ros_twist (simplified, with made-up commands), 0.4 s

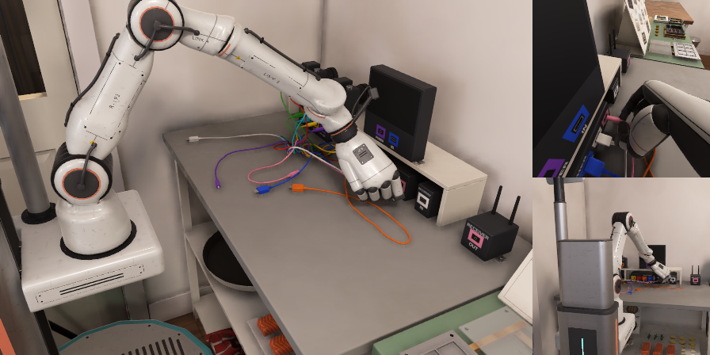R 743 -184 885, 50 16 -85, -2 -98 -19, 0, tips 22 57 152, 26 77 155, 9 62 91, -14 59 81, -31 59 73. Base. Camera 55 -946 1504, 36 78 -51, 91 -42 -1

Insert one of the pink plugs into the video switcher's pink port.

twist: {linear: {x: -0.016, y: -0.005, z: -0.002}, angular: {x: 0.00, y: 0.00, z: 0.00}}
gripper: {position: 0.000}
thumb: {thumb_x: 0.000, thumb_y: 0.000, thumb_z: 0.000}
index: {index_x: 0.000, index_y: 0.000, index_z: 0.000}
middle: {middle_x: 0.000, middle_y: 0.000, middle_z: 0.000}
ring: {ring_x: 0.001, ring_y: 0.003, ring_z: -0.002}
little: {little_x: 0.000, little_y: 0.000, little_z: 0.000}
cmd_vel: {linear: {x: 0.001, y: 0.000}, angular: {z: 0.002}}
